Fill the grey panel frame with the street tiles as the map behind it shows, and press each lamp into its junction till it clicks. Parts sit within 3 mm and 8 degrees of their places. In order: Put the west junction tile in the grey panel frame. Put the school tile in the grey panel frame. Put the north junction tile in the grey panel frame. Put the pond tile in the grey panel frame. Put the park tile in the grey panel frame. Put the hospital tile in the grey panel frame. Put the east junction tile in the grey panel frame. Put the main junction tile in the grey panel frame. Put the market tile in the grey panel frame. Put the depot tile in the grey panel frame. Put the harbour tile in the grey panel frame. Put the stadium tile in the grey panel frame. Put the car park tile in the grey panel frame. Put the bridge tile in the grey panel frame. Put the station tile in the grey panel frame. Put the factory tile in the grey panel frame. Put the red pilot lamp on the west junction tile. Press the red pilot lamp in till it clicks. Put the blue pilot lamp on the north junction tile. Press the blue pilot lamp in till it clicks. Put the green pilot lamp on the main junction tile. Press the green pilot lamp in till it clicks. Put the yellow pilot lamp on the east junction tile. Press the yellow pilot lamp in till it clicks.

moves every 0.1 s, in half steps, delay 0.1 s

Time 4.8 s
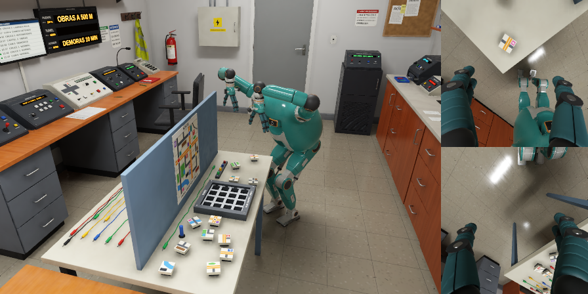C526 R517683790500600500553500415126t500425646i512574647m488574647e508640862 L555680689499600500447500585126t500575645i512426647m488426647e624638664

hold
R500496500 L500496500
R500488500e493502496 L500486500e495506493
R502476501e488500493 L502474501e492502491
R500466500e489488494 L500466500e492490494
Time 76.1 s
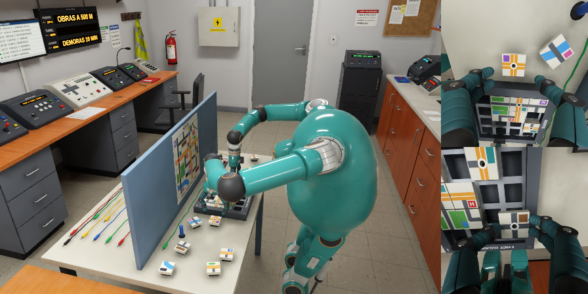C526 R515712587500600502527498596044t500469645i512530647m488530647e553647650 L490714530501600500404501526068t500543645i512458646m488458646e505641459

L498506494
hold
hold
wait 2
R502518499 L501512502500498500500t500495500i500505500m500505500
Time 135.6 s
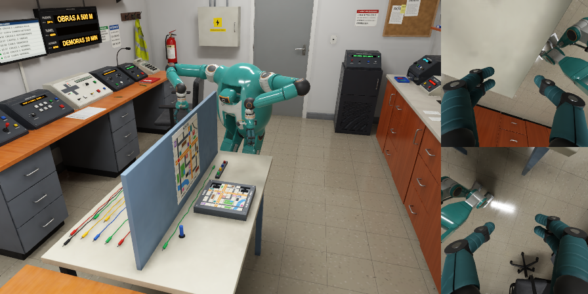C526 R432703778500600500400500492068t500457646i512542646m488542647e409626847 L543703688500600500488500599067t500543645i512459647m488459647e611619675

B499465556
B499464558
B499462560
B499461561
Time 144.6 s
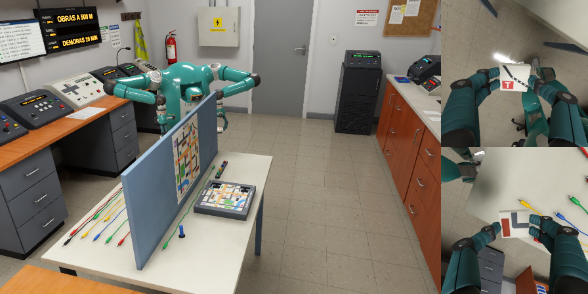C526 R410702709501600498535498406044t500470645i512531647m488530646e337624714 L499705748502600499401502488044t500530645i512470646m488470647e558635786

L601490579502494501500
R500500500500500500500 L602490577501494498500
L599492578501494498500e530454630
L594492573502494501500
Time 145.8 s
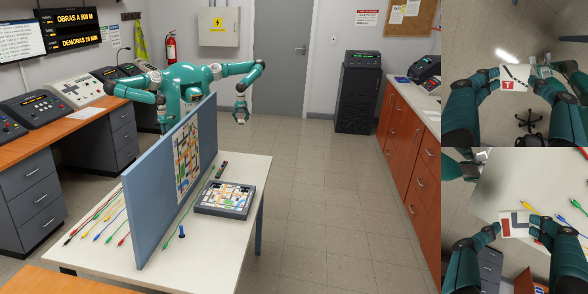C526 R410702710501600498536498407044t500470645i512531647m488530646e337625714 L536702777502600500402502480044t500530645i512470646m488470647e573620837

B500507504
B500512506
R502498501 B500517509
B500521511
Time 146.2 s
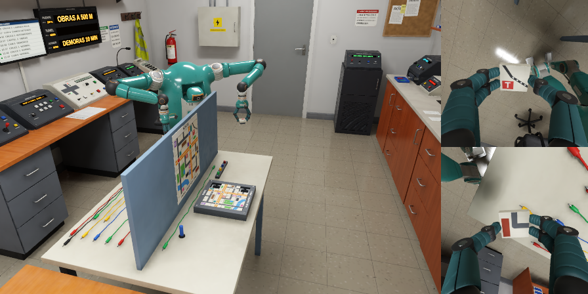C526 R414702711501600499537498407044t500470645i512531647m488530646e340625714 L539702779502600500402502479044t500530645i512470646m488470647e575620839

B500525513
B499529515
B499532517
B499534518
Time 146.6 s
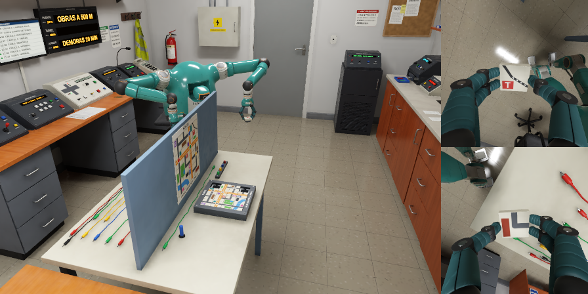C526 R428702715501600499541498409044t500470645i512531647m488530646e353625716 L550702789502600501403502475044t500530645i512470646m488470647e583620849

B500536519
B500537519
L500500500 B499537519
B499537520
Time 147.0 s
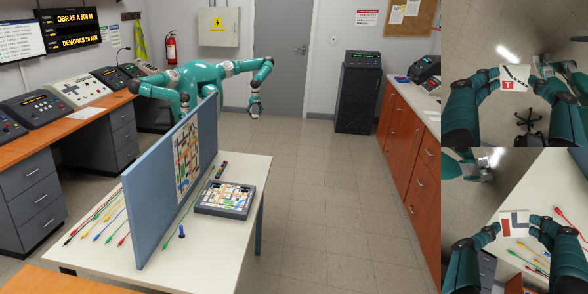C526 R447702723501600499546498411044t500470645i512531647m488530646e372625718 L565702803502600501405502469044t500530645i512470646m488470647e594620865

B499537520
B499535518
B500533517
B500530516
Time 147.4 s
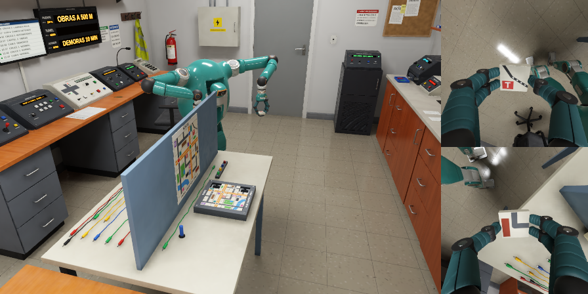C526 R466702731501600499551498414044t500470645i512531647m488530646e391625723 L579702819501600501407501464044t500530645i512470646m488470647e604620882

B500527514
B500523512
B500519510
B499514508
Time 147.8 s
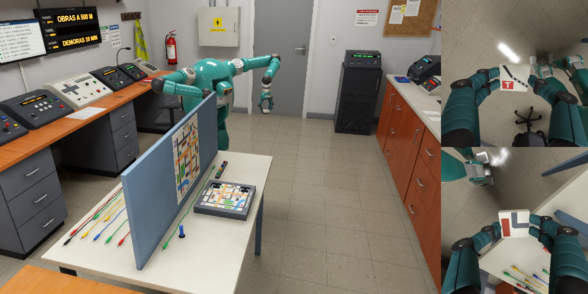C526 R479702738501600499554498416044t500470645i512531647m488530646e405625727 L588702830501600501408501460044t500530645i512470646m488470647e611620895

B500509505
B500505502
hold
B501501498
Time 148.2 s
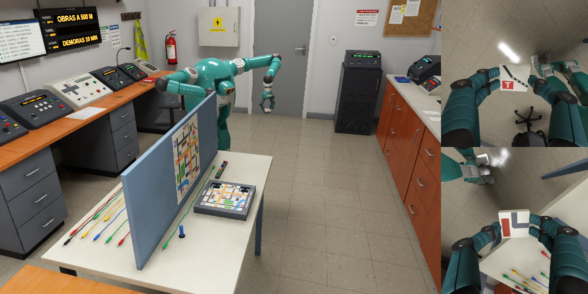C526 R483702740501600499555498417044t500470645i512531647m488530646e410625728 L591702833501600501409502459044t500530645i512470646m488470647e614620900

B503502497
B504505495
B506506493
B507507491
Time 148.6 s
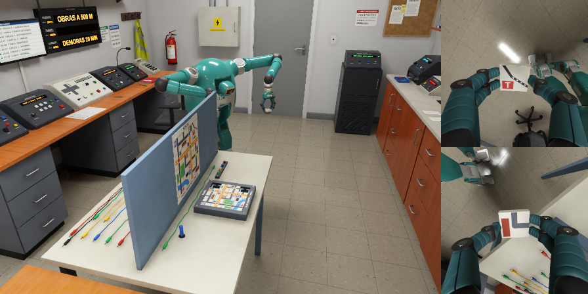C526 R483702740501600499554498416044t500470645i512531647m488530646e411625729 L592702832502600501408502460044t500530645i512470646m488470647e615620899

B508509490
B509510489
B511511487
B512512486
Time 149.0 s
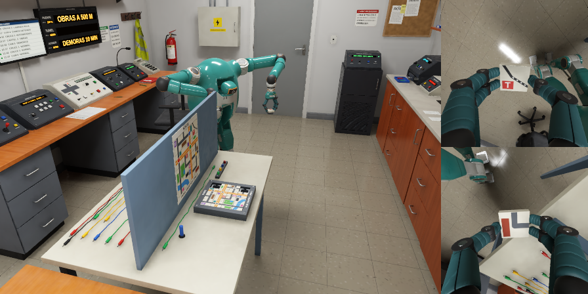C526 R485702740501600499552498414044t500470645i512531647m488530646e412625731 L597702828502600501407502463044t500530645i512470646m488470647e622620894

B513514484
B514515482
B516516480
B517517479
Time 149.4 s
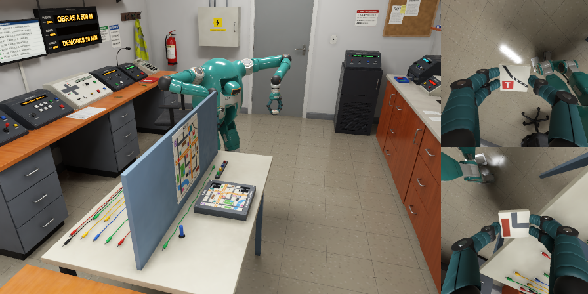C526 R488702740501600499547498412044t500470645i512531647m488530646e415625734 L605702822502600501405502468044t500530645i512470646m488470647e632620887

B518519478
B519520477
B520521475
B522522474
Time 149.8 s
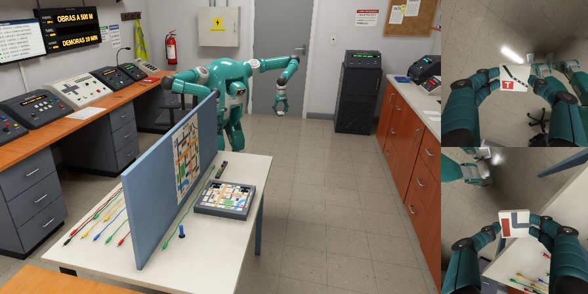C526 R493702739501600498541498409044t500470645i512531647m488530646e419625738 L614702814502600500403502474044t500530645i512470646m488470647e646620877

B523523472
B524524471
B525525470
B526527469
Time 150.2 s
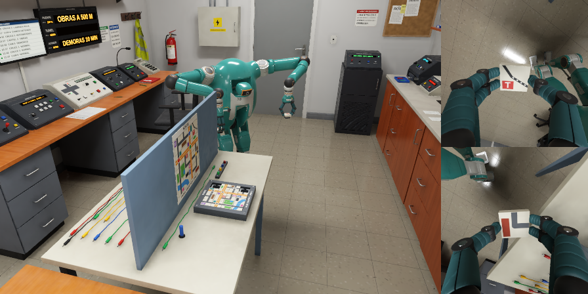C526 R498702738501600498533498406044t500470645i512531647m488530646e424625743 L625702802502600500402502483044t500530645i512470646m488470647e662620862

B527528467
B528528465
B529529464
B530530464
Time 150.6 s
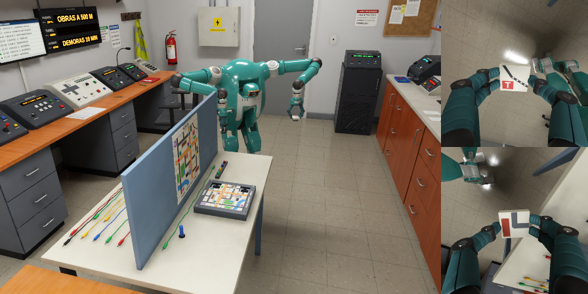C526 R504702736501600498524498403044t500470645i512531647m488530646e431625748 L637702786502600500400502493044t500530645i512470646m488470647e679620844

B531531463
B532532462
B533533461
B534533460
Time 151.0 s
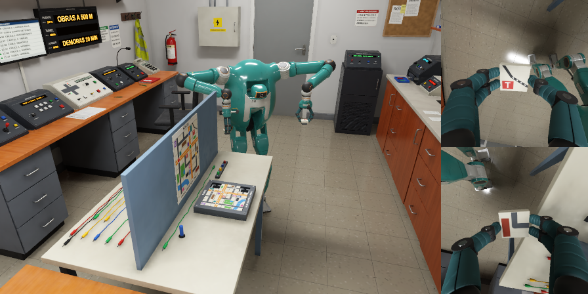C526 R510702733501600498513498401044t500470645i512531647m488530646e439625753 L649702768502600500400502504044t500530645i512470646m488470647e697620821

B535534458
B535535457
B535535457
B536536457
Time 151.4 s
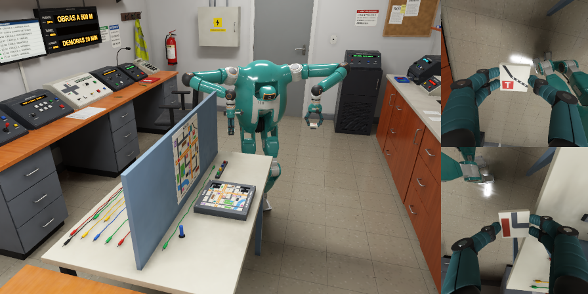C526 R517702728500600498500498400044t500470645i512531647m488530646e449625758 L659702746502600500401502516044t500530645i512470646m488470647e713620792

B537536456
B538537455
B539538454
B539538454
